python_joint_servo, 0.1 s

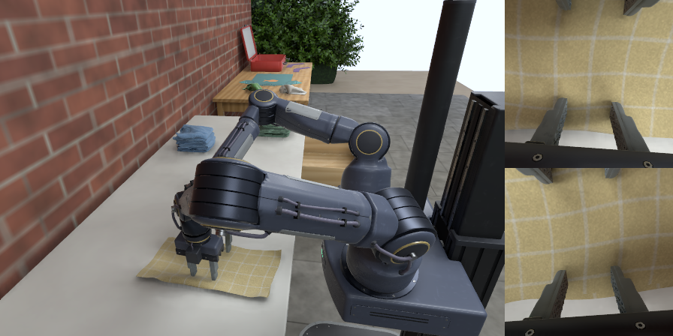R joints 7 74 49 90 -77 67 -12, 471 23 822, 1 6 -100, 100 -8 0, 48. L joints 20 58 37 99 -65 55 -41, 480 132 822, 0 -5 -100, -100 9 0, 48. Torso joints 530. Base. Camera 214 729 1457, 19 -87 -46, -98 -19 -3
right.servo_j([0.128, 1.297, 0.860, 1.573, -1.337, 1.164, -0.213])
right.gripper.move(0.048)
left.servo_j([0.353, 1.006, 0.645, 1.725, -1.141, 0.954, -0.716])
left.gripper.move(0.048)
torso.move(0.530)
base.move(0.000, 0.000, 0.000)

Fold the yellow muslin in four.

right.servo_j([0.124, 1.306, 0.850, 1.568, -1.342, 1.160, -0.202])
left.servo_j([0.350, 1.016, 0.638, 1.720, -1.148, 0.947, -0.714])
